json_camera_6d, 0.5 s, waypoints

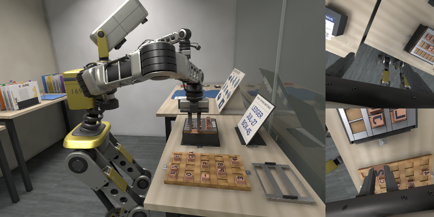R 132 80 793, 5 96 28, 98 1 -20, 21. L 138 -228 1155, 5 96 28, 3 28 -96, 110. Base. Camera 1183, -5 -96 -28
{"right": {"position": [0.132, 0.080, 0.793], "rotation": [0.197, -0.281, 0.939, 0.979, 0.008, -0.203], "gripper": 0.021}, "left": {"position": [0.138, -0.228, 1.155], "rotation": [0.998, -0.062, 0.018, 0.035, 0.281, -0.959], "gripper": 0.110}, "base": [0.000, 0.000, 0.000]}

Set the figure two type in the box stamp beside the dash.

{"right": {"position": [0.174, 0.038, 0.926], "rotation": [0.196, -0.286, 0.938, 0.979, 0.005, -0.203], "gripper": 0.000}, "left": {"position": [0.138, -0.228, 1.155], "rotation": [0.998, -0.062, 0.018, 0.035, 0.280, -0.959], "gripper": 0.110}, "base": [0.000, 0.000, 0.000]}
